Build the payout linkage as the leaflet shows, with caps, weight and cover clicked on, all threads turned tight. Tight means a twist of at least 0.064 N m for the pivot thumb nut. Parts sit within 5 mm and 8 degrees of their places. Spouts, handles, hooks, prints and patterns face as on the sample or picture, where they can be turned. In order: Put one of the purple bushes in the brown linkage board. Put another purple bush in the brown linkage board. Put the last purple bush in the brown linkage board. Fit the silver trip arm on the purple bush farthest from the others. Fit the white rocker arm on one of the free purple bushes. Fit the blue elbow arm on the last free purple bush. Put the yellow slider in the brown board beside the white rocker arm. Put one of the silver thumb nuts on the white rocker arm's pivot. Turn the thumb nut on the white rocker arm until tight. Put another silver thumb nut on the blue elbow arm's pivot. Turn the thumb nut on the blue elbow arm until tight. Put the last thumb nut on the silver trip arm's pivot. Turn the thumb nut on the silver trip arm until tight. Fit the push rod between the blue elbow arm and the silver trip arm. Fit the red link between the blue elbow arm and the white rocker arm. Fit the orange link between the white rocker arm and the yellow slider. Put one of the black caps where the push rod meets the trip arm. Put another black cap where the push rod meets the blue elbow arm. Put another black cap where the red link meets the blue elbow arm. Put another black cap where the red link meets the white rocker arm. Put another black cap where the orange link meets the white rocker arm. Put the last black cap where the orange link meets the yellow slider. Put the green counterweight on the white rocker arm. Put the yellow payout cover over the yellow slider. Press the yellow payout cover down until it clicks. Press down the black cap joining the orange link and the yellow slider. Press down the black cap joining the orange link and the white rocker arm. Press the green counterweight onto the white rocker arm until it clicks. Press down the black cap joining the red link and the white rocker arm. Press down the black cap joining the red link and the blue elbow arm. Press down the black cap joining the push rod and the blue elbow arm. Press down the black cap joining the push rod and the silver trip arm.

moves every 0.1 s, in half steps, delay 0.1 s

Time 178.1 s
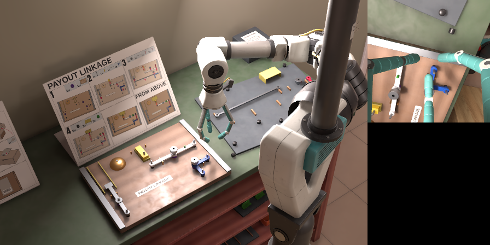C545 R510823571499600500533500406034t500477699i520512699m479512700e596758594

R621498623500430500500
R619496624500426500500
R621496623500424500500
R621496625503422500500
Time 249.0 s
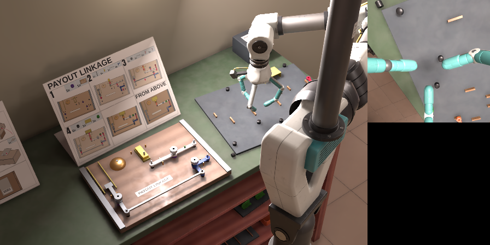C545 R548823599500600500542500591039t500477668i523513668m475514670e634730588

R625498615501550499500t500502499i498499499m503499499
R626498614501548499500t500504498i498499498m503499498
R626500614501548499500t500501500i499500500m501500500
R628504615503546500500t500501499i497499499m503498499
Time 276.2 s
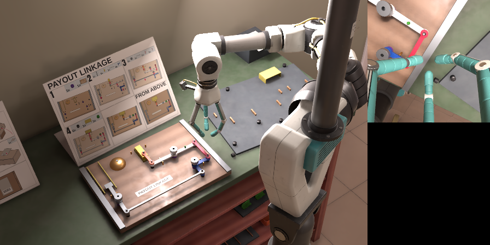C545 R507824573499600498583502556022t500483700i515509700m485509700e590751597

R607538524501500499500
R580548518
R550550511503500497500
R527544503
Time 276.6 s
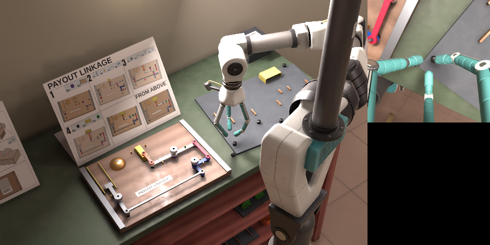C545 R524831578499600499583502556022t500483700i515509700m485509700e610746595

R511530500
hold
hold
hold
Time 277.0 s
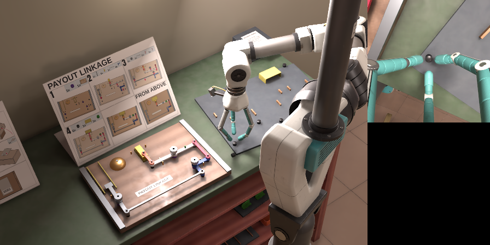C545 R527836579500600500583500556022t500483700i515509700m485509700e612747594

hold
R498512496
R500524497
R500534497
R499534499
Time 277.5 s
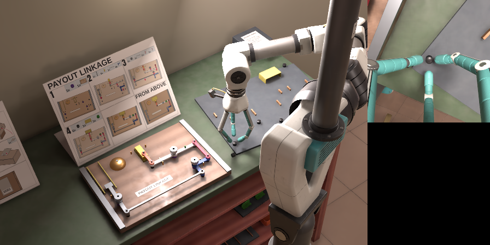C545 R526838578500600500583500556022t500483700i515509700m485509700e612748594

R500528497
R500520497
hold
hold
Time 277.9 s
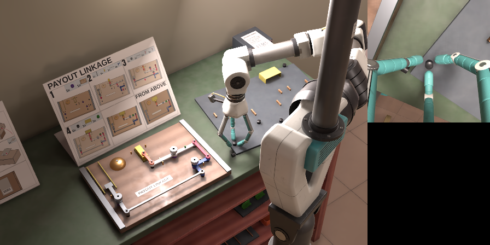C545 R526843579500600500583500556022t500483700i515509700m485509700e611750593

hold
Rt500503500i497498500m503498500
Rt500505500i495497500m505497500
Rt500505500i495497500m505497500
Rt500505500i495497500m505497500
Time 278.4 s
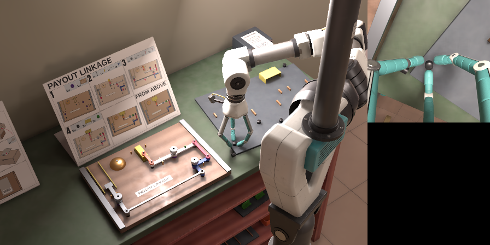C545 R526843579500600500583500556016t500486700i512507700m487507700e611750593

Rt500505500i494497499m506497499
Rt500503499i495497498m505497498
Rt500507497i490494495m510494495
hold
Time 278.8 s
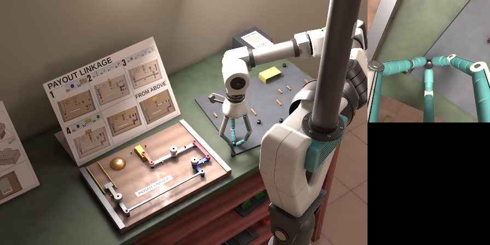C545 R526843579500600500583500556011t500489700i510506701m490506700e611750593

hold
hold
R500478497500498500500
R498454496
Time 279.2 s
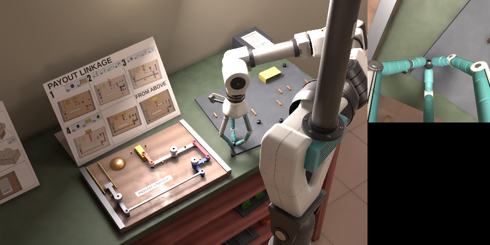C545 R526843579500600500583500556009t500489699i509506700m490505699e611750593

R487422485
R468404470500498500500
R436406442500496500500
R406422416500494500500
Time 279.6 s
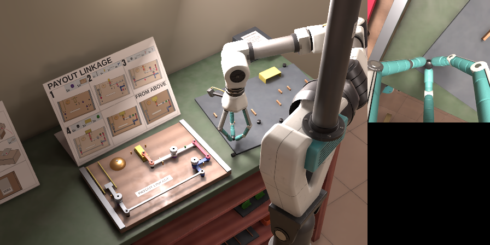C545 R525834577500600500582500557009t500489699i509506700m490505699e611748594

R381448396500494500500
R370470388501494499500e334542500
R367486382501492499500
R367494382500492500500
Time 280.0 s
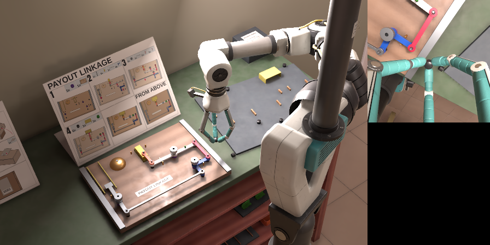C545 R508824563500600500580500559009t500489699i509506699m491505699e589753596

R367498382500492500500i492494497m508495497
R366498382500492500500
R366498382501492501500
R367498382500492503500
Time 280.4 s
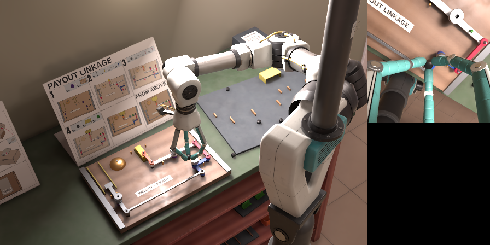C545 R488823546501600500578500563009t500489699i509506700m491505699e560759590

R368498383500492503500
R369498382499492501500
R372500385499492501500
R378504393501492501500
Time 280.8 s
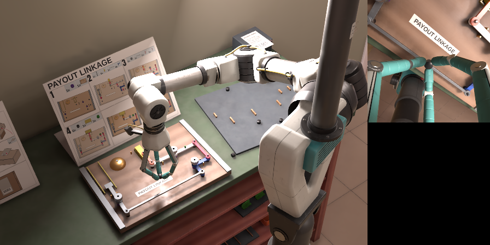C545 R463823525501600500575500567009t500489699i510505700m491506699e534761577

R396514407501494501500
R414524422500494503500
R442534445500494503500
R467538468
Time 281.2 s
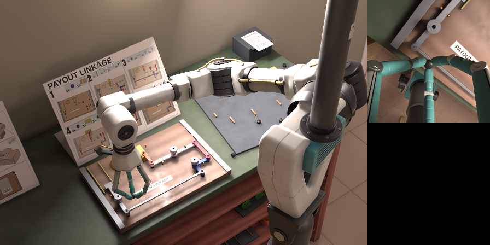C545 R445825509501600500572499569009t500489699i510505700m491506699e516759561

R485528486
hold
hold
Rt500507497m507494497
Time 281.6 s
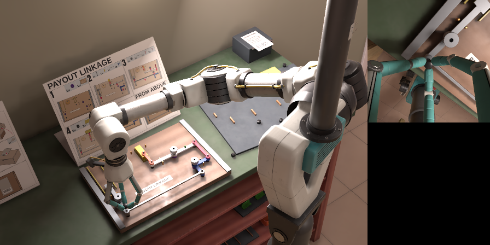C545 R440830505500600500571500571009t500489699i510505700m491506699e513760556

hold
hold
R500500497
R501504496
